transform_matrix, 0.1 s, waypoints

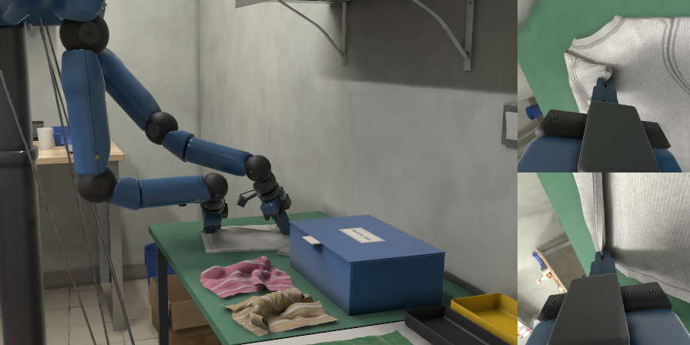R 417 13 823, 6 71 -70, -6 -70 -71, 4. L 634 -56 827, 45 23 -87, -47 -77 -44, 4. Base. Camera 81 -1849 1334, 25 95 -18, 97 -25 0
right matrix: 0.996 -0.061 0.064 0.417 -0.089 -0.702 0.707 0.013 0.002 -0.710 -0.704 0.823; gripper: 0.004
left matrix: 0.764 -0.466 0.446 0.634 -0.600 -0.768 0.226 -0.056 0.237 -0.440 -0.866 0.827; gripper: 0.004
base: 0.000 0.000 0.000

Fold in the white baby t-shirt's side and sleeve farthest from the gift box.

right matrix: 0.996 -0.062 0.064 0.418 -0.089 -0.709 0.700 0.008 0.002 -0.703 -0.711 0.824; gripper: 0.005
left matrix: 0.765 -0.465 0.446 0.633 -0.598 -0.770 0.222 -0.060 0.240 -0.437 -0.867 0.827; gripper: 0.001
